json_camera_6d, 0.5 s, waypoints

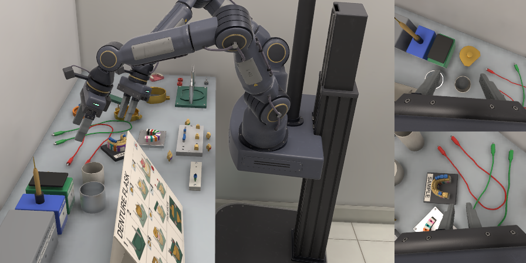R -240 -51 1673, -35 92 14, -73 -37 58, 24. L -320 -9 1362, -46 82 34, -26 -49 83, 81. Camera 1640, 3 -87 -50
{"right": {"position": [-0.240, -0.051, 1.673], "rotation": [-0.588, -0.101, -0.803, -0.728, -0.368, 0.579], "gripper": 0.024}, "left": {"position": [-0.320, -0.009, 1.362], "rotation": [-0.847, -0.298, -0.440, -0.260, -0.491, 0.832], "gripper": 0.081}}

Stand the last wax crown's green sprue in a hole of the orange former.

{"right": {"position": [-0.105, 0.026, 1.547], "rotation": [-0.362, -0.018, -0.932, -0.903, -0.240, 0.356], "gripper": 0.025}, "left": {"position": [-0.319, -0.009, 1.362], "rotation": [-0.847, -0.298, -0.440, -0.259, -0.491, 0.832], "gripper": 0.081}}
